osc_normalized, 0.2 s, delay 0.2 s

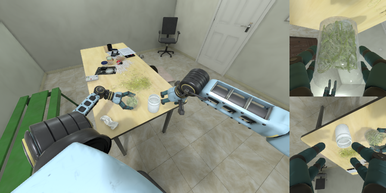R 471 160 294, 31 36 -88, -66 74 7, 51, tips 19 -32 132, 19 35 132, -19 35 132, -19 -35 132. L 420 411 143, 59 -65 -48, 81 50 32, 78, tips 19 48 132, 19 -47 133, -19 -51 133, -19 52 133. Camera 116 52 681, 54 43 -72, 62 -79 0

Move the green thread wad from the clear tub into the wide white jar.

[-0.043, 0.073, -0.032, 0.011, -0.037, 0.063, 0.27, 0.000, 0.001, 0.005, 0.000, -0.007, -0.006, 0.000, -0.006, -0.006, 0.000, 0.012, -0.006, 0.049, -0.020, 0.082, 0.156, -0.152, 0.058, -0.14, 0.000, 0.000, 0.000, 0.000, 0.000, 0.000, 0.000, 0.000, 0.000, 0.000, 0.000, 0.000]
